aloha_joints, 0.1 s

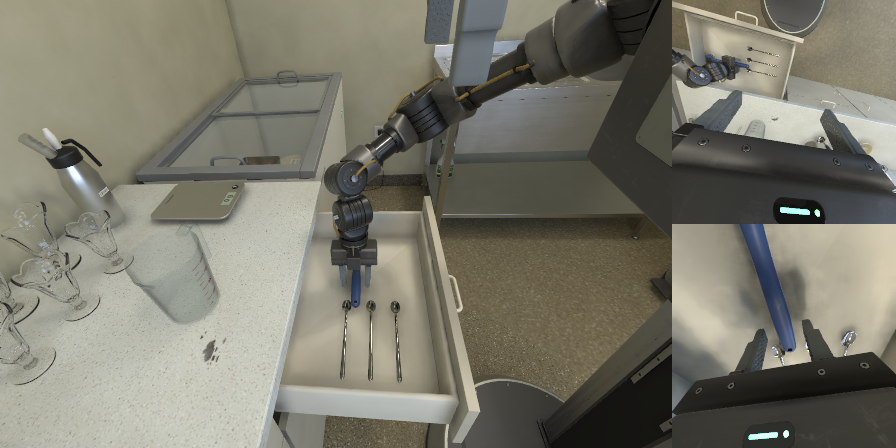R joints 50 33 -77 75 -65 -21 30, 491 -249 33, -1 14 -99, -100 -2 0, 50. L joints 156 1 -118 105 -43 57 -158, 387 8 626, 0 0 -100, 0 100 0, 110. Torso joints 822. Camera 443 273 678, 12 -75 -65, -99 -9 -8
[2.717, 0.016, -2.052, 1.826, -0.747, 0.991, -2.752, 1.00, 0.870, 0.573, -1.351, 1.301, -1.131, -0.369, 0.519, 0.45, 0.822]

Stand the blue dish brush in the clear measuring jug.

[2.717, 0.016, -2.052, 1.827, -0.747, 0.991, -2.751, 1.00, 0.853, 0.556, -1.360, 1.258, -1.092, -0.371, 0.485, 0.45, 0.822]
